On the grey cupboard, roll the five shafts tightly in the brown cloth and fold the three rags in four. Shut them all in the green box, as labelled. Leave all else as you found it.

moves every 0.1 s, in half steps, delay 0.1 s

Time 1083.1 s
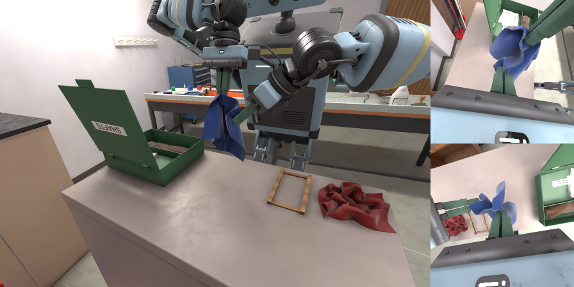C526 R502530382488597478412500548003e456472449 L512540366437570534547500588002e623508350

R491494506500500500511 L514472500495500492500
R489494507 L510474499496500491500
R489494507500500500519 L510472499495500490500e494464506
R491492506e497494512 L510474499495500490500
R490494508498498499500e493496515 L511474502495500490500
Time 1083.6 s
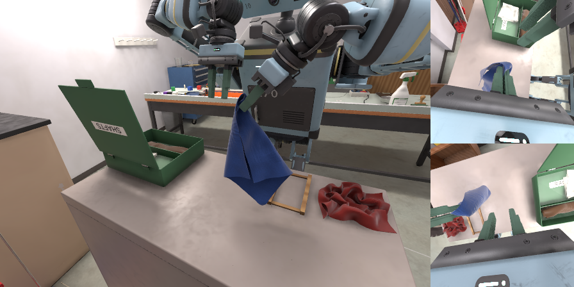C526 R499528384487597477412500548030e454471452 L516531366444577530547500588002e623499352

R484504511494486498500e476508527 L510474504493500489500
R474514515489476498505 L508474503491500485500
R469518519488472497500 L507476504492500483500
R469516519489470495500 L506476506491500485500
R472516518489470495500 L507474504491500485500
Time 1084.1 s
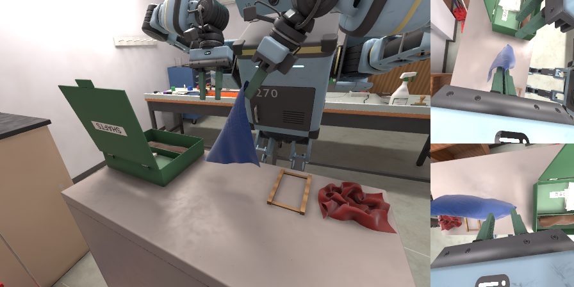C526 R494531387494595468405505531035e447475461 L518525367454585525547500588002e620492353

R472516518486470496505 L507474504492500483500
R470518517486470496500 L507476504492500483500
R470518517488470497500 L506478506491500485500
R478520512488472497500 L503484502493500489500
R489524507488474497500 L502492501497500493500
